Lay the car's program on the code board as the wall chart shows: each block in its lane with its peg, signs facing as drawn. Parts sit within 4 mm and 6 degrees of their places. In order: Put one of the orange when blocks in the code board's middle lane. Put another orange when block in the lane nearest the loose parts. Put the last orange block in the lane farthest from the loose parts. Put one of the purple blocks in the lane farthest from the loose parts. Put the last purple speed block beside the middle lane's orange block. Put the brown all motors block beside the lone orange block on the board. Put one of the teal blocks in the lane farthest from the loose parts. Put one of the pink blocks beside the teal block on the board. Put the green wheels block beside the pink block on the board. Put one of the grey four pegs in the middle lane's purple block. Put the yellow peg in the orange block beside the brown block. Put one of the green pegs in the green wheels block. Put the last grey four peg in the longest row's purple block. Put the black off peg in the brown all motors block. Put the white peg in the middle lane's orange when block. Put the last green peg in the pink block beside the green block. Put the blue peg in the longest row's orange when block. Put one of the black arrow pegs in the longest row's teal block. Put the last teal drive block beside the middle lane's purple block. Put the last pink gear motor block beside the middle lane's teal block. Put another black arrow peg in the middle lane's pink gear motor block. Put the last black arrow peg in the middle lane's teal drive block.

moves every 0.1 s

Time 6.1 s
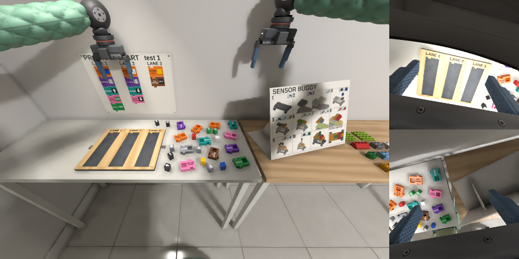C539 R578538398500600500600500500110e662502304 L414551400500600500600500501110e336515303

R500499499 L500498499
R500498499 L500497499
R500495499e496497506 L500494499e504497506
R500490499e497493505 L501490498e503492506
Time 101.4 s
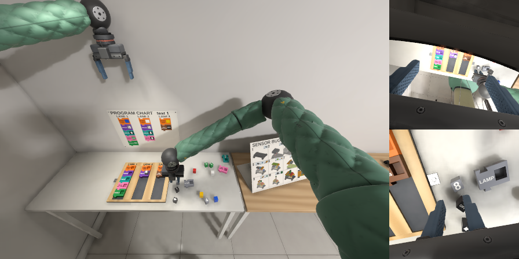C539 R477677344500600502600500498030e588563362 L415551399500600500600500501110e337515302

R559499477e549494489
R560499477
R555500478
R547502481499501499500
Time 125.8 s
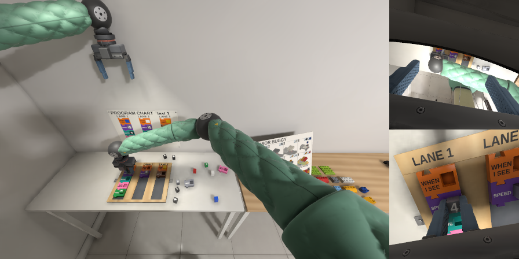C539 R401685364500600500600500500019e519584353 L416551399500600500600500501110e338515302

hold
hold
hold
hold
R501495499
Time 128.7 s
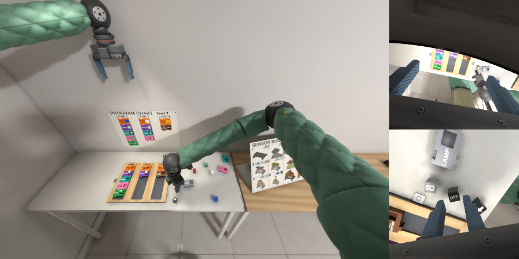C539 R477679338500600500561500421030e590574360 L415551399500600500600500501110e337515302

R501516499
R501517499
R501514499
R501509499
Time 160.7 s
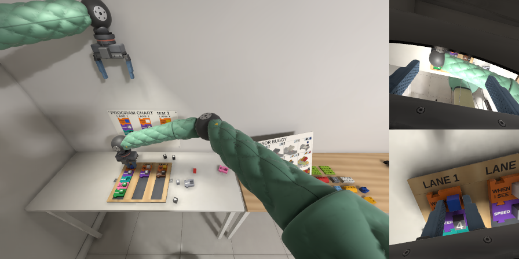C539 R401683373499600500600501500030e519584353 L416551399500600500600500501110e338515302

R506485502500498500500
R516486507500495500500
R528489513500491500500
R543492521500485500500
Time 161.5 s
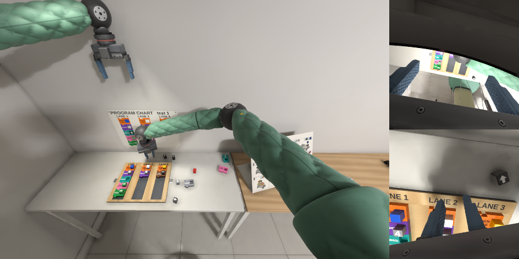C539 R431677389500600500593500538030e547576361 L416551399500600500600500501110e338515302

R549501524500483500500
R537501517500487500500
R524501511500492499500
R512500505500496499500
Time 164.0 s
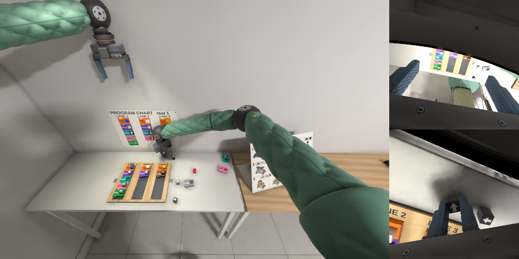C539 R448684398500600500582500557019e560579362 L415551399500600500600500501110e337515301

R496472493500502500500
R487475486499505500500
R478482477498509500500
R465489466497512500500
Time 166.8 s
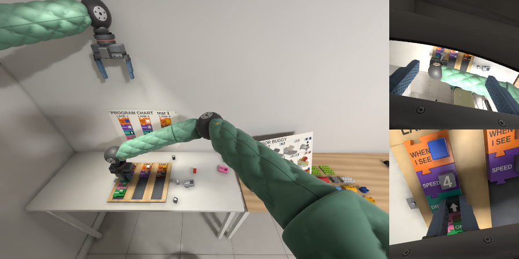C539 R401685353499600499600501500019e520583354 L416551399500600500600500501110e338515302

hold
hold
R501498499
R501498499500500500540
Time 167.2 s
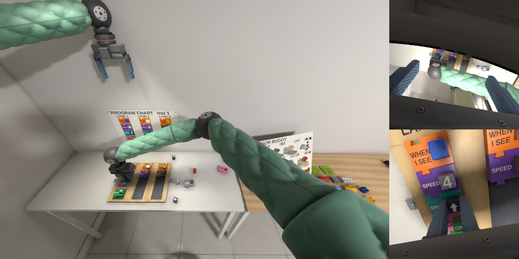C539 R401685353499600500600501500019e520583353 L416551400500600500600500501110e338515302

R501498499500500500540
R501498499500500500540
R501498499500500500539
hold
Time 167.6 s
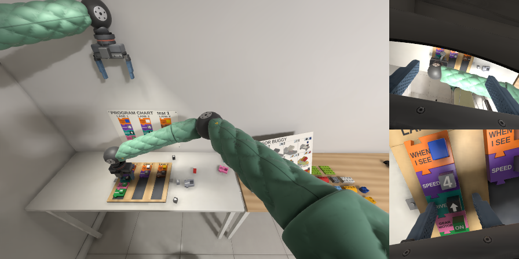C539 R401685353499600500600501500059e520583354 L416551399500600500600500501110e338515302

hold
hold
hold
hold
R501493499
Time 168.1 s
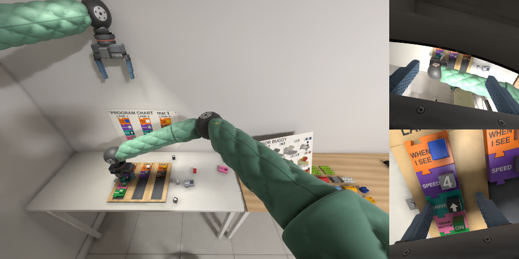C539 R401685353500600500600500500070e520583353 L416551399500600500600500501110e338515302

R501488499
R503482499500501500500
R508480500501502500500
R519482504501505500500
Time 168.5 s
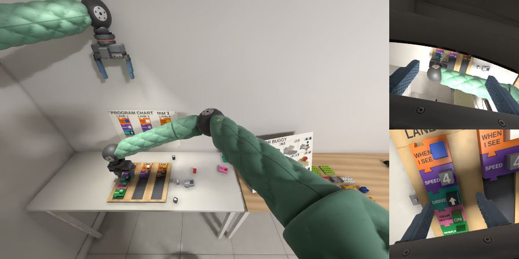C539 R402678354499600501600501499070e522579355 L416551399500600500600500501110e338515302

R532487508501509500500
R547491513502514500500
R559495515502517499500
R564497516502518499500
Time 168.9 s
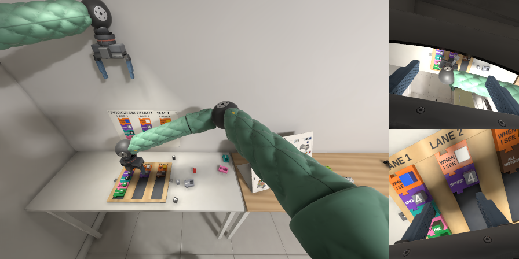C539 R421675359500600503598500480070e539574360 L416551400500600500600500501110e338515302

R564498516502519499500
R564499516502519499500
R563499516502519499500e549495503
R563498516502519499500e548494501
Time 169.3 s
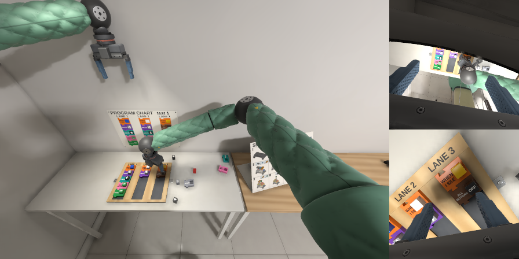C539 R448675366502600506588501453070e563570363 L416551399500600500600500501110e337515302

R563498516502518498500e547495499
R563499515501518498500e549499496
R562499515501518498500e548499494
R564499516502518498500e548498492
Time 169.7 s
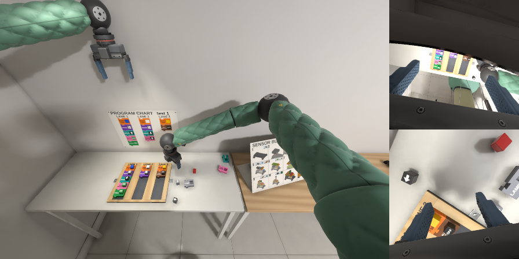C539 R474675374506600507572500431070e585567362 L415551399500600500600500501110e337515301

R564499516502519498500e545496491
R563498516501519498500
R565499516501519498500
R565499515501518498500
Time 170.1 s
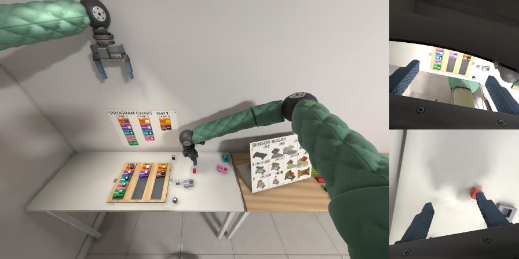C539 R501675381511599507550501414070e607564357 L415551399500600500600500501110e337515301

R564498515501518497500
R564498516501519497500e537498484
R564499515501519498500e536496483
R564499515500519498500
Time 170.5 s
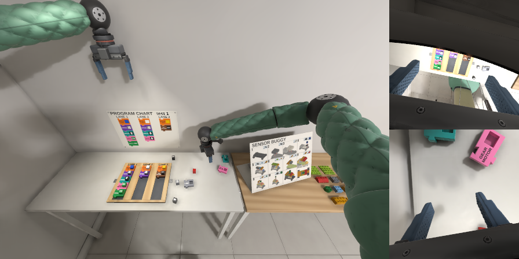C539 R529675388516599505524501403070e626562349 L415551399500600500600500501110e336515301

R561499514500518497500
R557498514500516497500
R549498511500514498500
R534498507501510499500
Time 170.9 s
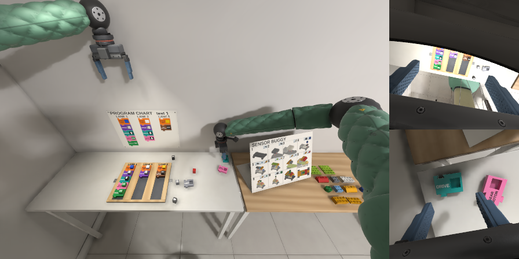C539 R552675395520598500500500400070e640561340 L414551399500600500600500501110e336515301

R521499504501506499500e503500498
R510499502500503499500e497501502
hold
R501498499
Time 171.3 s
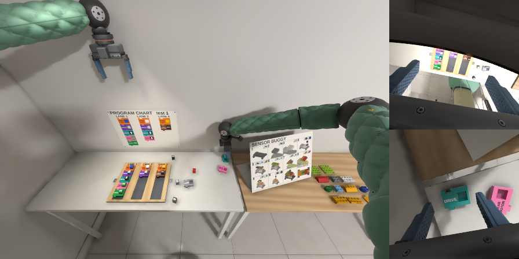C539 R558674396521598499494500400070e642560339 L414550399500600500600500501110e336515301

hold
hold
hold
R500499499e492496506
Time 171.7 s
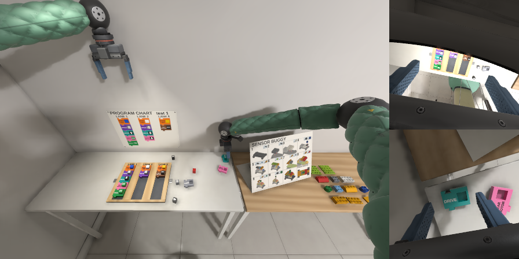C539 R558675396521598499494500400070e642560338 L414550399500600500600500501110e336515301

Re486486511
Re482478512
Re479472513
Re476475514
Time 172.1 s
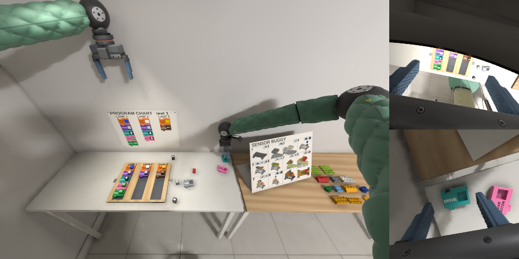C539 R558675396521598499494500400070e637549342 L414550399500600500600500501110e336515301

Re476476513
Re476477512
Re473477512
Re480487509
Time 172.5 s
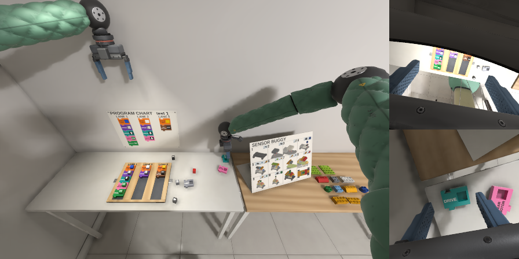C539 R558675396521598499494500400070e628537346 L414551399500600500600500501110e336515301

hold
hold
R502499499
hold
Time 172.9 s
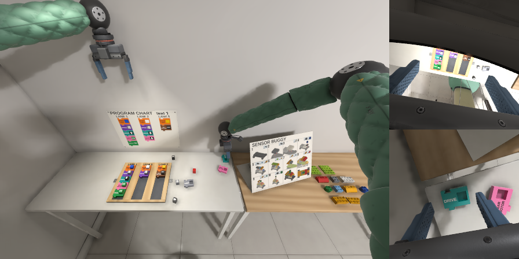C539 R558675396521598499494500400070e627535346 L415551399500600500600500501110e336515301

hold
R500513499e502527503
R500527499e508548502
R501531498e508552501
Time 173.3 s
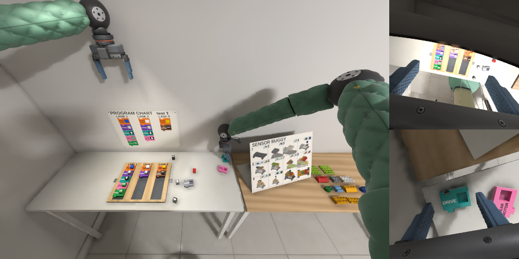C539 R558681396521598499494500400070e630544346 L414551399500600500600500501110e336515301

R501523500e506542499 Le506499508
R501517499e504533500
R501510498e501524500 Le505502507
R500503499e497514502
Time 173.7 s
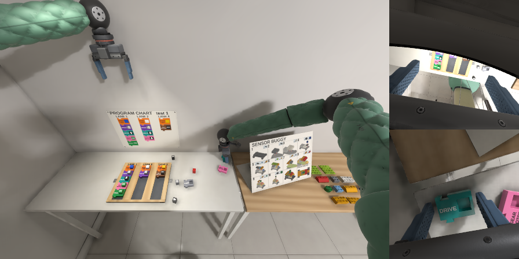C539 R558689396521598499494500400070e632556345 L414550399500600500600500501110e335515301

hold
hold
hold
R501499499500500500460
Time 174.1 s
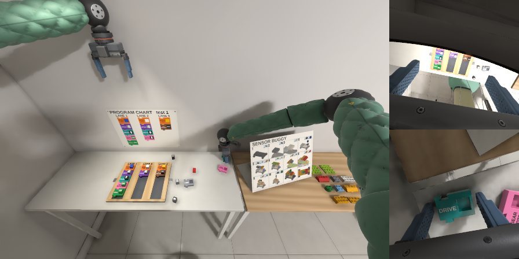C539 R558688396521598499494500400070e633556345 L414549399500600500600500501110e336514301

R501499499500500500460
R501499499500500500460
hold
R501498498500500500490
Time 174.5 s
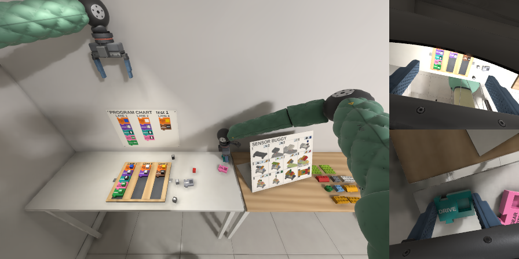C539 R558688396521598499494500400057e633556345 L414549399500600500600500501110e336514301

R501498499500500500490
R501498499501500500490
R500492499e503510498 Le505502508
R500484499e508512495
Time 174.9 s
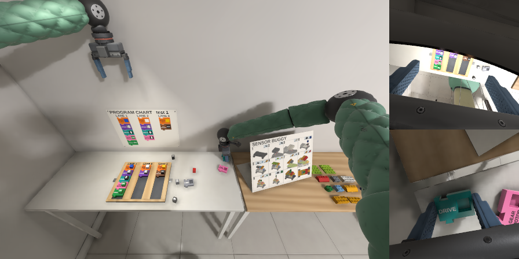C539 R558685396521598499494501400057e634556344 L414549399500600500600500501110e336514301

R499478498500499501500e508505495
R495475496500498500500
R482477493500494500500
R469483491500489500500
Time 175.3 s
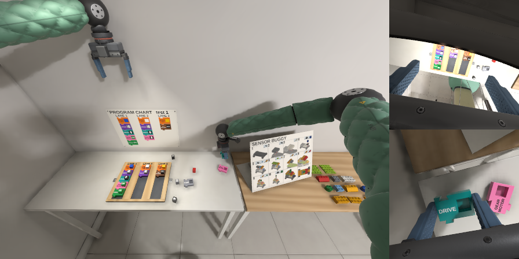C539 R552676394520598501501501400057e636554343 L414549399500600500600500501110e336514301

R453490486501483500500
R442494482501480500500e459499523
R435497479501477500500e453500525
R436498480501477500500e452505523
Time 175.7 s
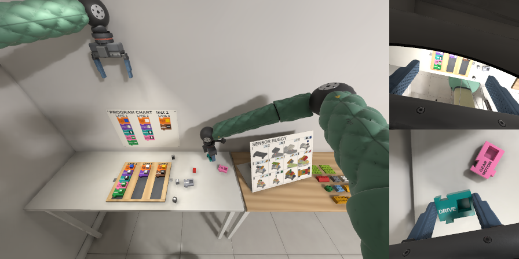C539 R527675387520598509531502405057e622553351 L414550399500600500600500501110e336515301

R438499480501478501500e452506521
R438499479501478501500e450507519 Le505501507
R436497480501478501500e448506518
R436500478501478501500e447510515 Le505505507
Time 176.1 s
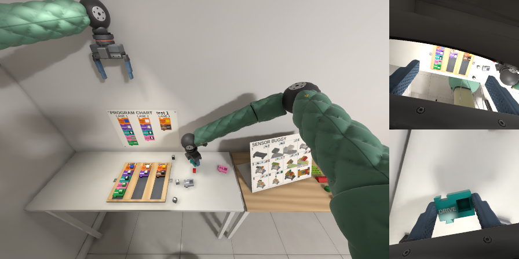C539 R500676378515598515560503420057e601555359 L415551399500600500600500501110e336515301

R436497481501478502500e446504513
R435500478501477501500e444509511
R437496481501478501500e447509508
R436499478501477502500e446511506
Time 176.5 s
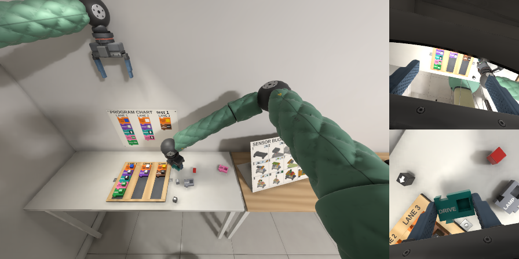C539 R472674370507598520584505445057e579555363 L415549399500600500600500501110e337514301

R436497479501478502500e445507504
R437499479501478502500
R437499479500478502500
R438499479500478501500
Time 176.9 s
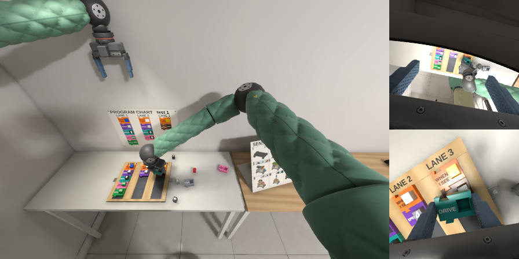C539 R444674361498598522597507476057e557557364 L415549399500600500600500501110e338514301

R442500480500480501500
R450501483501483502500
R466502489501488502500
R479502492500492501500
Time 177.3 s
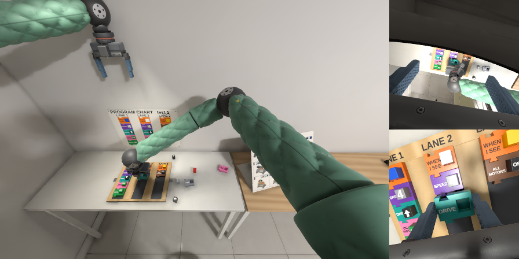C539 R425676355492597521600508498057e540560362 L416549399500600500600500501110e338514302

R492500496
hold
R501498499
hold
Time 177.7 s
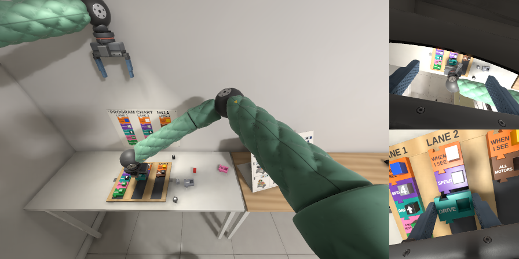C539 R424676354491597521600509500057e537561361 L416549399500600500600500501110e338514302

R500499499 Le501499505
R501502499501499500500
R501506499
R502510498501500500500
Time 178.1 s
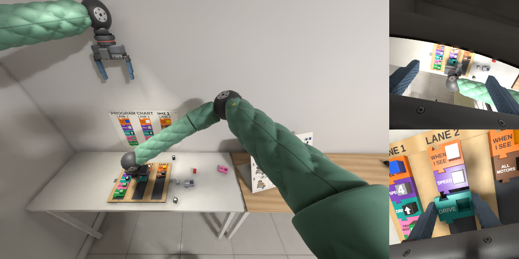C539 R424680354491597522600509501057e537563361 L416551399500600500600500501110e338514302

R501510500
R501508500
R501506499
R500503500500500499500
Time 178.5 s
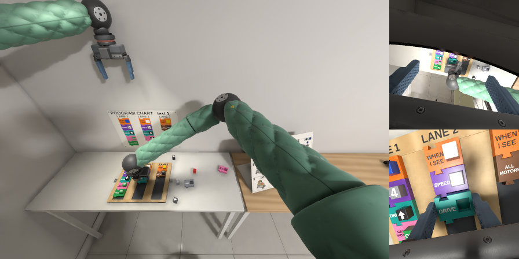C539 R424684354492597522600508501057e536566361 L416551399500600500600500501110e338514302

R499503500500500498500
R499504500500500497500
R501505499500500497500
R502504499500500496500e492513497
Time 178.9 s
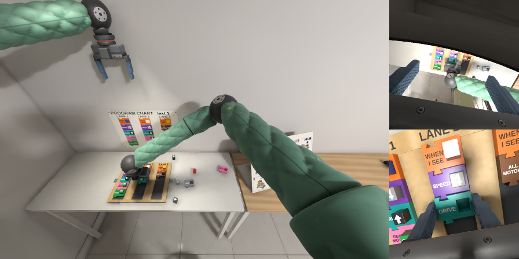C539 R423687355496598522600504501057e533567360 L416551399500600500600500501110e338514302

R501504499500500495500e493516497
Re493514497
hold
hold
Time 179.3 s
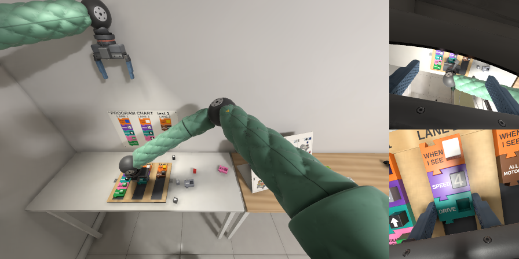C539 R423688354500598522600500501057e532570359 L416551399500600500600500501110e338514302

hold
R501498499500500500513
hold
hold
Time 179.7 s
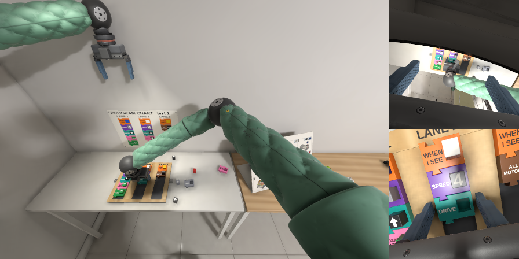C539 R423688354500598522600500501070e532570359 L416551399500600500600500501110e338514302

hold
hold
R501493499
R501487499
R504482499
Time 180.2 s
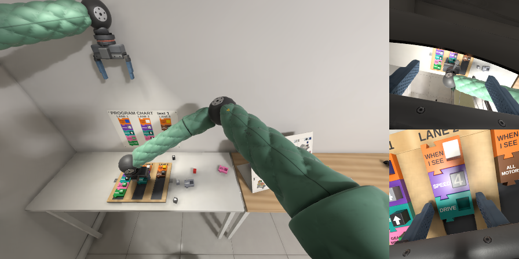C539 R423685354500598522600500501070e532568359 L416551399500600500600500501110e338514302

R508481500500501500500
R520482503500502500500
R535486505500503500500
R552491507500505500500
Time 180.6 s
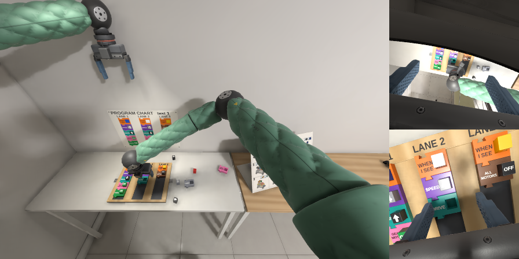C539 R432678356501598522600500498070e541563362 L416551399500600500600500501110e338514302

R563495509500506500500
R569497510500507500500
R569499509500507500500
R567499509500507500500e554493500
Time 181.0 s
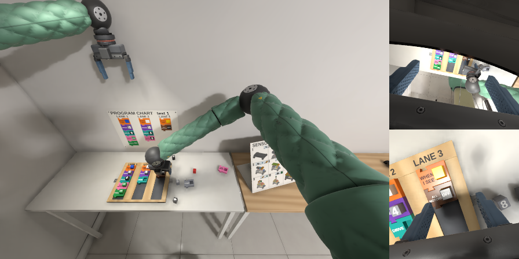C539 R459677360502598522599501488070e565558364 L416551399500600500600500501110e337514301

R569499510500507499500
R569498509500507499500
R569499509499506500500
R569499510499506500500e558494488
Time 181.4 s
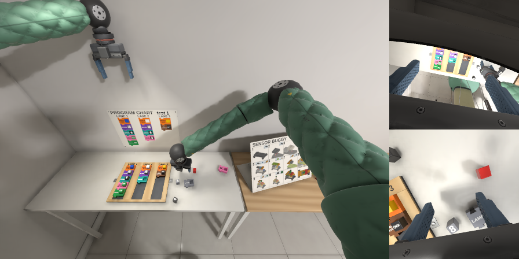C539 R488677365504598521598500479070e592553361 L415550399500600500600500501110e337514301

R569499510500507500500e555493485 Le503500506
R569499509500507500500e554494482
R567501508500507500500e555497479
R567497511500507499500e553493477
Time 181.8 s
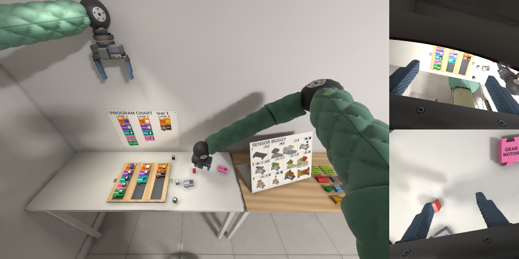C539 R517677370506598520595501469070e617550353 L415551399500600500600500501110e336514301

R567500509500506499500e552500474
R561501508500506500500e556515469
R553501507500505500500e555531466
R539501505500504500500e537526474
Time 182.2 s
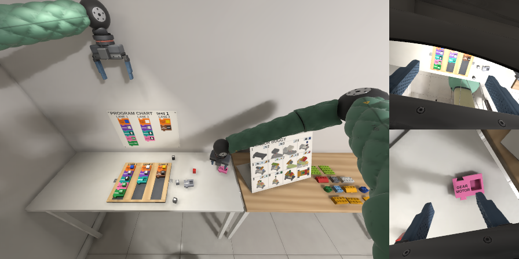C539 R543678374508598519592501461070e642555339 L415551399500600500600500501110e336515301

R525502503e518514486
R511500502
hold
R500499499500501499500
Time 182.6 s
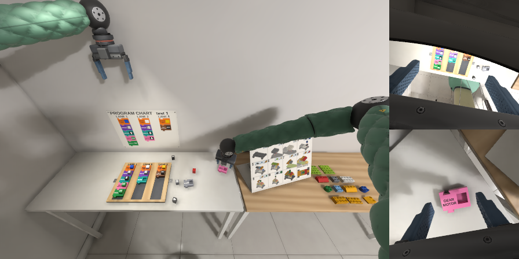C539 R549679375508598519591501459070e648557335 L414551400500600500600500501110e336515301

hold
hold
R500509499
R500519499
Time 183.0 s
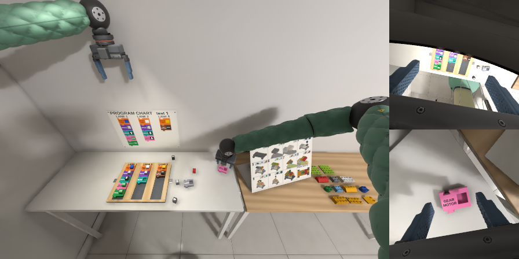C539 R549680375509598519591500458070e647558335 L414551400500600500600500501110e336515301

R500521498
R500516499
R501511499
R501507499
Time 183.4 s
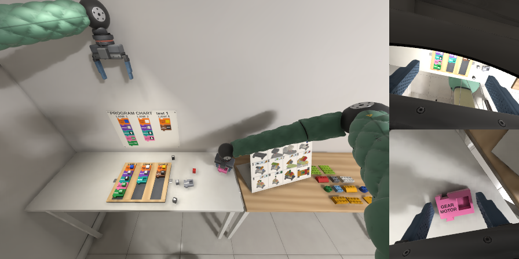C539 R549688375509598519591500458070e645563336 L414551400500600500600500501110e336515301

hold
R501500498
hold
R501499499
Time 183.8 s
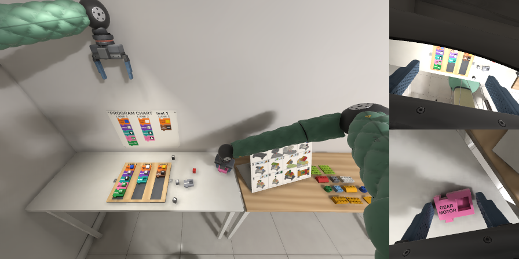C539 R549689375509598519591500458070e645564336 L414551400500600500600500501110e336515301

R501499500500500501460
R501499499500500501460
R501499499500500500460
R500499499501500500490
